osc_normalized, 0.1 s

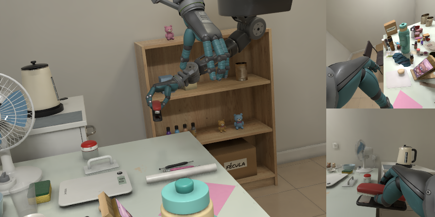R 336 -211 151, 44 48 -75, 90 -24 37, 21, tips 17 28 124, 20 66 126, 4 62 124, -12 60 120. L 312 459 406, 16 -6 -98, 41 -90 12, 96, tips 15 12 123, 21 -106 124, 4 -106 125, -13 -107 122. Base. Camera 541 1370 583, -14 -95 -27, -98 18 -11

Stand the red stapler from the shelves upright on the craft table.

[0.000, 0.000, 0.000, 0.000, 0.000, 0.000, 0.87, 0.000, 0.000, 0.000, 0.000, 0.000, 0.000, 0.000, 0.000, 0.000, 0.000, 0.000, 0.000, 0.000, 0.000, 0.000, 0.000, 0.000, 0.000, -1.00, 0.000, 0.000, 0.000, 0.000, 0.000, 0.000, 0.000, 0.000, 0.000, 0.000, 0.000, 0.000, 0.005, 0.006, 0.009]
